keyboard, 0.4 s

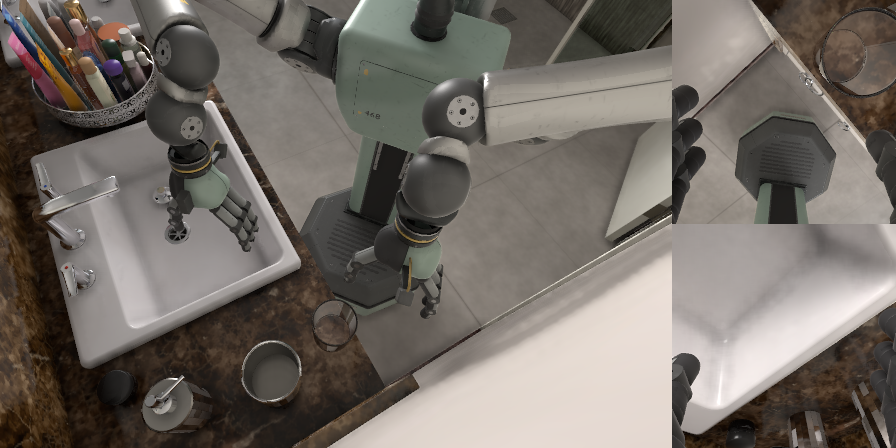R -179 629 320, 3 97 -22, 98 -7 -17, 119, tips 0 -68 146, 23 68 147, 0 68 147, -23 68 147. L 128 583 202, -5 98 -20, -96 1 28, 111, tips 0 66 145, 23 -63 147, 0 -63 147, -23 -63 147. Camera 744, 6 88 47, 100 -7 0

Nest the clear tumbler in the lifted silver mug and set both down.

R> d19 r10 s24 k13 q11 l1 z4 thumb 0 -3 -2 index 0 0 -1 middle 0 0 -1 ring 0 0 -1 L> a67 f9 s11 k9 q4 j3 x3 thumb 0 -2 2 index 0 0 -1 middle 0 0 -1 ring 0 0 -1
